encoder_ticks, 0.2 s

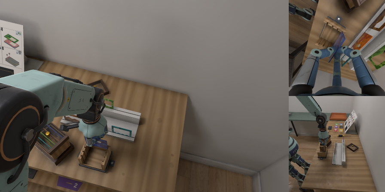R joints -1 19 117 -1 36 -1, 410 7 941, -1 -1 -100, 100 5 -1, 0, tips 0 -8 145, 5 3 145, -5 4 145. Torso joints 285. Base. Camera 97 -197 1701, 59 9 -80, 28 -95 10
2034,2265,3385,2036,2463,2038,0,0,-8,145,5,3,145,-5,4,145,285,0,0,2048

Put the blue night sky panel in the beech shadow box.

2041,2289,3391,2055,2435,2015,28,0,14,130,-23,-13,121,23,-13,120,285,0,0,2048
